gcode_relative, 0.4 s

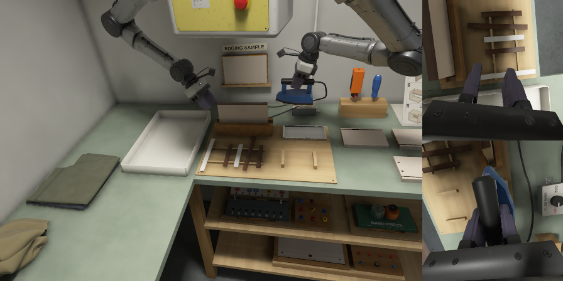R 297 -127 242, -8 33 -94, 98 21 -1, 25. L 123 182 208, -2 -60 -80, -100 4 0, 34. Base. Camera -798 -334 778, 70 41 -58, 42 -90 -13

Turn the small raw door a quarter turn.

T1 G91 G1 X-2.2 Y10.9 Z8.8 A0.0 B0.0 C0.0 S0.0
T2 G91 G1 X-1.2 Y-0.2 Z0.6 A-0.3 B-0.2 C-0.1 S33.9
